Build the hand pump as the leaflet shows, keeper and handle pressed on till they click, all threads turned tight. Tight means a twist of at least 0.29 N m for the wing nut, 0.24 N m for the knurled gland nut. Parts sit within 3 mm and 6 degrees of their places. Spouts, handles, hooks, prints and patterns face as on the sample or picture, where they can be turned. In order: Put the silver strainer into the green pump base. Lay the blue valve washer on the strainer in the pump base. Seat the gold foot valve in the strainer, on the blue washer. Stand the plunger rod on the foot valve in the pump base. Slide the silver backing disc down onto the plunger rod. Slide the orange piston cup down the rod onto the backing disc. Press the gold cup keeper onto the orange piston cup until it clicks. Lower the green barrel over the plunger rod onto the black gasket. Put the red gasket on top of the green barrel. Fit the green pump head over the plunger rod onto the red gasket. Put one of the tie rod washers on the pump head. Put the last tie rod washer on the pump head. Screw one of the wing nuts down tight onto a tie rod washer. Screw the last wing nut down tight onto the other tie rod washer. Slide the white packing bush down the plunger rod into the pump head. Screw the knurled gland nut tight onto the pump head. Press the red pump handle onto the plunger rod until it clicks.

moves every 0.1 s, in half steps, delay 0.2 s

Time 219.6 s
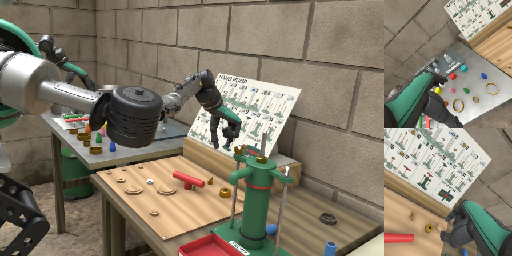C516 R528579493501600498588500547013t515527625i515567626m506543574r490540566l478539559e475537402 L390563575500600500419500441096t515512623i521394624m504394625r488393622l472396602e299558547

R484584563499522497500e483528581
R487580555501518498500
R490572545501512498500
R494558527500506500500
R499542509
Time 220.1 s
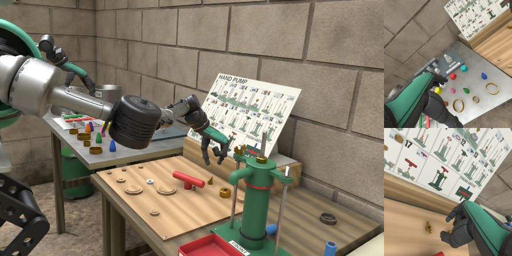C516 R525601511502600499597498526013t515527625i515567626m506543574r490540566l478539559e471546424 L390563575500600500419500441096t515512623i521394624m504394625r488393622l472396602e299558547

R500522500
hold
hold
hold
R501516498501498498500
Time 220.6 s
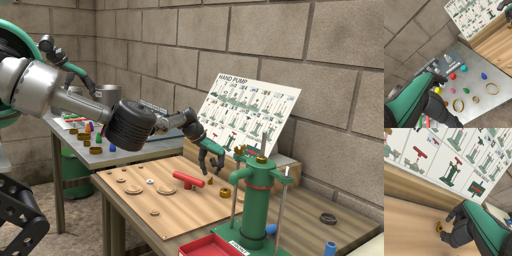C516 R524611514502600498597498524013t515527625i515567626m506543574r490540566l478539559e468549430 L390563575500600500419500441096t515512623i521394624m504394625r488393622l472396602e299558547

R501532498
R500538500501498498500
R500530500
R498516499
hold
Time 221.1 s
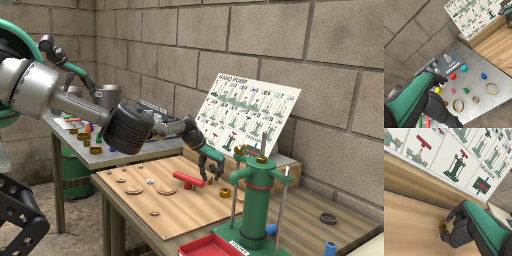C516 R524617514503600499597497525013t515527625i515567626m506543574r490540566l478539559e467551430 L390563575500600500419500441096t515512623i521394624m504394625r488393622l472396602e299558547

R500500500
Rt500503500i500496500
Rt500505500i501494500
Rt500505500i501493500
Rt500505500i501493500
Rt500501499i500497499
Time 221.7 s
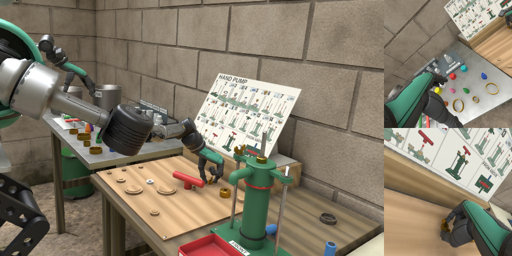C516 R524619514504600499597497525009t515529625i515564626m506543574r490540566l478539559e466552431 L390563575500600500419500441096t515512623i521394624m504394625r488393622l472396602e299558547

Rt501506498i501493497m500500499r500500499
Rt501512496i501489496m500500497r500500497l501500497
Rt502516495i502487495
R500496500m500500497r500500497
R500476500m500500497r500500497l501501498
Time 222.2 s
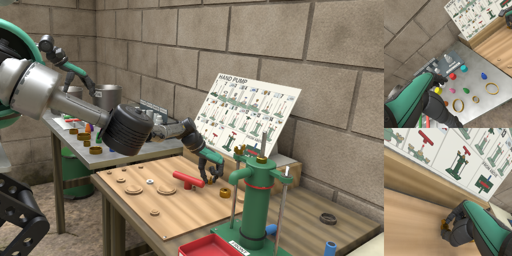C516 R524619514504600499597497525005t515531624i516559625m506544573r490540565l478539559e466552431 L390563575500600500419500441096t515512623i521394624m504394625r488393622l472396602e299558547

R501454498t502514496m500500497r500500497l501501498
R504430493m500500497r500500497l500500498e521470480
R506412485m500500497r500500497l500500498
R515404470
R526408451499498502500m500500497r500501497l500501498
